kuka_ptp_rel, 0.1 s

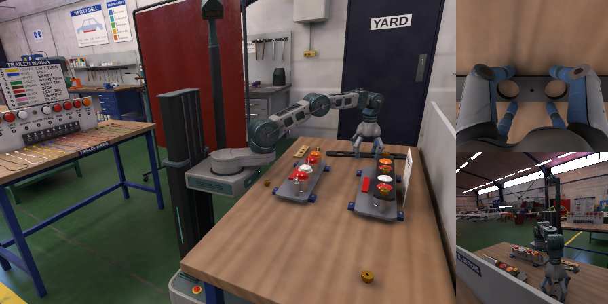R joints -30 -12 62 37 -1 81 77, 600 445 17, 0 0 -100, 83 -55 0, 94, tips 0 -56 158, 57 0 158, 0 57 157, -57 0 157. Torso joints 538. Base. Camera 624 -943 524, -48 81 -35, 87 48 -7

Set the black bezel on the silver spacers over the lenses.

PTP_REL {A1 -0.02, A2 0.03, A3 0.03, A4 -0.05, A5 -0.04, A6 0.02, A7 0.03}
GRIP(80.9)
SET_thumb({thumb_x 0.0, thumb_y 3.5, thumb_z 0.0})
SET_index({index_x -3.2, index_y 0.0, index_z 0.0})
SET_middle({middle_x 0.0, middle_y -3.2, middle_z 0.0})
SET_ring({ring_x 3.4, ring_y 0.0, ring_z 0.0})
